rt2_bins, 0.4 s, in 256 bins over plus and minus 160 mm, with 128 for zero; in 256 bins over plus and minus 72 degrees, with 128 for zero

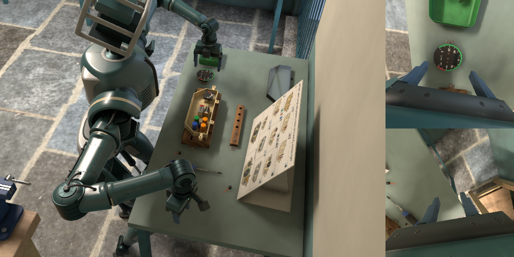R 268 -453 151, 0 0 -100, -47 -88 0, 49. L 358 362 78, 1 0 -100, 96 -27 1, 99. Base. Camera 283 -1110 1256, 1 68 -74, 100 2 3

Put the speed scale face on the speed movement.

0 128 128 128 128 128 128 141 128 135 110 127 128 135 26 128 128 128
